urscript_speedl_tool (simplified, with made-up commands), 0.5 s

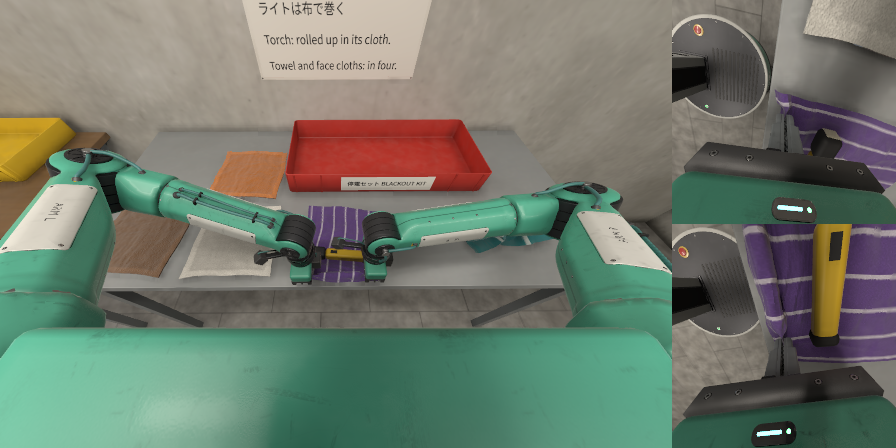R 94 603 249, 0 100 -1, -1 1 100, 2. L -83 602 244, 0 100 0, -1 0 100, 2. Base. Head 0 55. Camera 626, 0 82 57, 100 0 0

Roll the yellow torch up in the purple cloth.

right: speedl(in_tool([-0.001, 0.020, -0.044, 0.18, 0.01, 0.00]), a=5)
right: rq_move(248)
left: speedl(in_tool([-0.001, 0.020, -0.052, 0.15, 0.00, 0.00]), a=5)
left: rq_move(248)
set_base([0.000, 0.000, 0.000])
set_head([0.00, 0.00])
